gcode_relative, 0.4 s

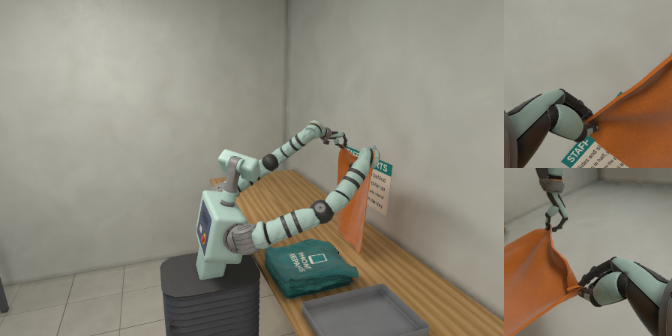R 730 -128 517, 57 40 -72, 42 61 67, 0, tips 13 39 103, 21 48 105, 3 42 102. L 729 132 518, 50 11 -86, -86 -1 -50, 0, tips 14 -34 103, 17 -47 105, 4 -46 104. Base. Camera -208 -1357 960, 27 91 -31, 96 -29 -1

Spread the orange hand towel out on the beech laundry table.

T1 G91 G1 X-0.3 Y0.0 Z0.2
T2 G91 G1 X-0.3 Y0.0 Z0.1
M100 (base) -0.8 101.9 0.1
